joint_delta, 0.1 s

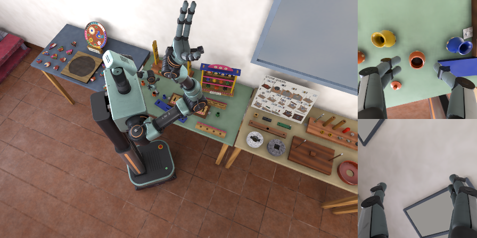R joints 103 -10 102 -35 -41 -76, 321 -258 2088, 22 -31 93, 15 95 28, 126, tips 0 -75 146, 12 74 147, -12 74 147. L joints -31 33 92 33 -60 118, 222 424 816, 0 0 -100, 45 -89 0, 68, tips 0 43 146, 12 -42 147, -12 -42 147. Torso joints 922. Base. Camera 154 -727 2553, 10 43 -90, 96 -29 -3

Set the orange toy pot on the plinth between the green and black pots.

L511492488496494532491t500495500i500505500m500505500 B500500500
